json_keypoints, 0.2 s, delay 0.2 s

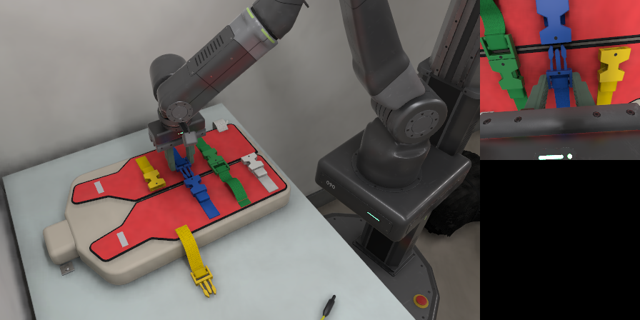R 456 -289 73, -1 -3 -100, 98 -19 0, 34. Camera 798 310 746, -47 -54 -70, -76 65 1
{"arm": {"points": [457.3, -285.0, 192.5, 429.6, -284.0, 72.6, 483.1, -294.2, 72.5]}}

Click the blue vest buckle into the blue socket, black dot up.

{"arm": {"points": [457.8, -281.8, 192.2, 447.6, -278.8, 72.3, 467.4, -282.6, 72.2]}}
